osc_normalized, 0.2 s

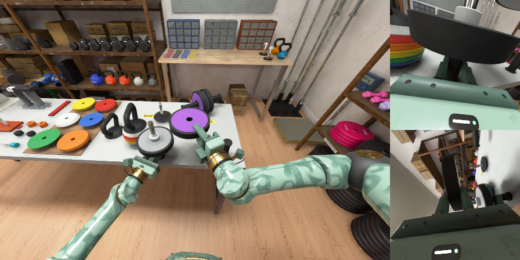R 465 22 213, 86 51 0, 0 -1 -100, 26. L 496 194 52, 94 -33 1, -33 -94 -1, 29. Base. Head 4 45. Camera 137 5 546, 71 5 -71, 7 -100 0

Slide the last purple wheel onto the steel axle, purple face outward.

[-0.060, 0.085, 0.128, -0.003, 0.007, 0.201, 1.00, 0.000, 0.000, 0.000, 0.000, 0.000, 0.000, 0.98, 0.000, 0.000, 0.000, 0.000, 0.000]
